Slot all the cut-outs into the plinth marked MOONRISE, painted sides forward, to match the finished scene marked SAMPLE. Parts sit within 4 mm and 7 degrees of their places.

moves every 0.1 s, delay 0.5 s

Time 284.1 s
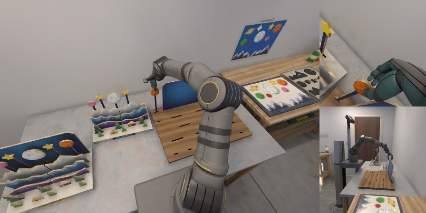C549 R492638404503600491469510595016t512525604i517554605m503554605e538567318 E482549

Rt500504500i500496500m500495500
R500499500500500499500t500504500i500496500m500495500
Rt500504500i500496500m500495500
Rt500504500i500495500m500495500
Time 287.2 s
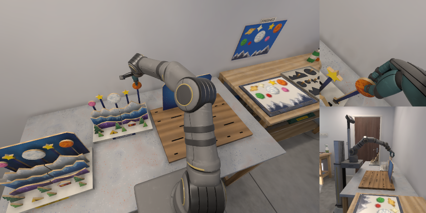C549 R467631407500600501475499597001t513532604i518546605m504546606e523568320 E482549

R503501491502498500500
R504501489503498500500i499492496
R504501489503498500500
R503501493
hold
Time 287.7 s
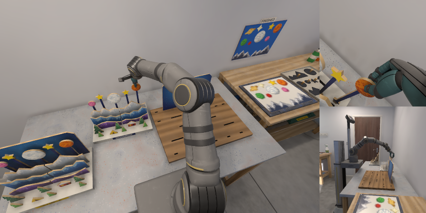C549 R466633406500600501475499597001t513532604i518546605m504546606e522568320 E482549

hold
hold
R500500500500501499500
R500500500500502497500
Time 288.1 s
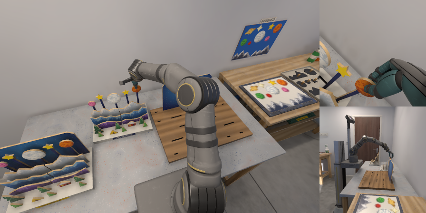C549 R467633403500600504473496596001t513532604i518545605m504546606e524565318 E482549

hold
hold
hold
hold
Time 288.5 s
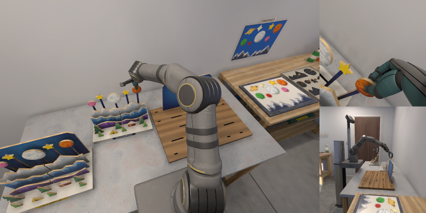C549 R467634402500600505472496596001t513532604i518545605m504546606e524564317 E482549

hold
hold
R500502500
R500504500
R500506500
